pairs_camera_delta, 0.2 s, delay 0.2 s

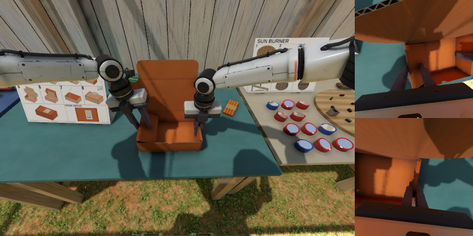R 91 62 586, 1 66 75, 100 -2 1, 9. L -142 32 547, 18 66 73, 98 -14 -12, 40. Base. Head 0 48. Camera 506, 0 -67 -74

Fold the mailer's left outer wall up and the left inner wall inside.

R: position x=-3 y=+1 z=+2 rotation rx=-0.5 ry=+0.0 rz=+0.3 grip=-9 | L: position x=-4 y=-3 z=-4 rotation rx=+0.0 ry=+1.5 rz=-1.4 grip=-1 | base forward=+0 left=+0 turn_left=+0.0 | head pan=-0.1 tilt=-0.1
